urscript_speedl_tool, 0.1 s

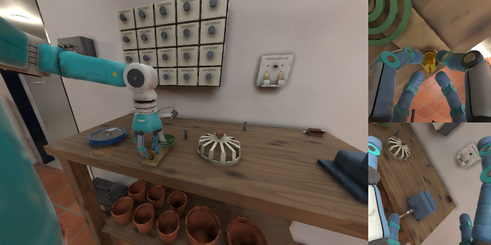R 362 -69 -69, -34 19 92, 94 -2 35, 126, tips 0 -73 123, 72 0 123, 0 72 123, -72 0 123. L -107 215 332, 0 100 0, 97 0 -25, 26, tips 0 20 123, 20 0 123, 0 -19 123, -19 0 123. Base. Head 44 20. Camera 262, 0 34 94, 100 0 0

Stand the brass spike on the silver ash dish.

speedl(in_tool([0.000, 0.000, 0.000, 0.00, 0.00, 0.00]), a=5) # right
rq_move(0) # right
set_thumb([0.000, 0.000, 0.000]) # right
set_index([0.000, 0.000, 0.000]) # right
set_middle([0.000, 0.000, 0.000]) # right
set_ring([0.000, 0.000, 0.000]) # right
speedl(in_tool([0.000, 0.000, 0.000, 0.00, 0.00, 0.00]), a=5) # left
rq_move(203) # left
set_thumb([0.000, 0.000, 0.000]) # left
set_index([0.000, 0.000, 0.000]) # left
set_middle([0.000, 0.000, 0.000]) # left
set_ring([0.000, 0.000, 0.000]) # left
set_base([0.000, 0.000, 0.00])
set_head([0.00, 0.00])
